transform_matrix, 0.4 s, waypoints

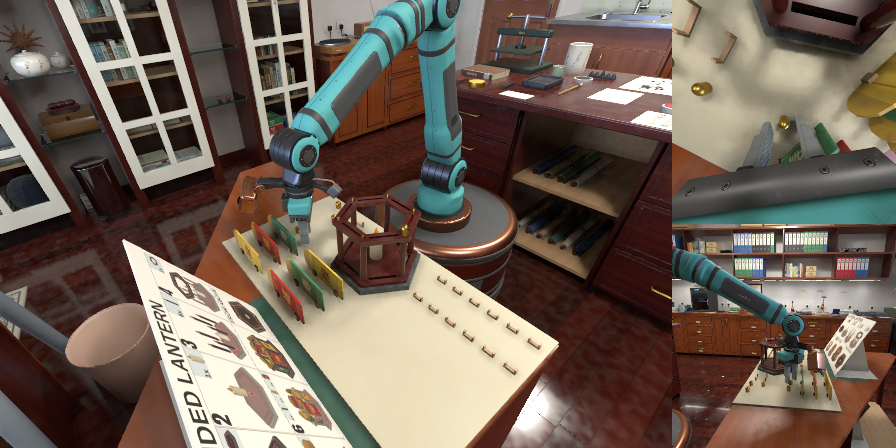R 757 -43 36, 0 0 -100, 77 64 0, 32. Base. Camera 1198 474 546, -59 -55 -58, -65 76 -5
matrix: -0.644 0.765 -0.002 0.757 0.765 0.644 0.000 -0.043 0.001 -0.001 -1.000 0.036; gripper: 0.032
base: 0.000 0.000 0.000

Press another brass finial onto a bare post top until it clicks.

matrix: -0.644 0.765 -0.001 0.756 0.765 0.644 0.000 -0.043 0.000 -0.001 -1.000 0.026
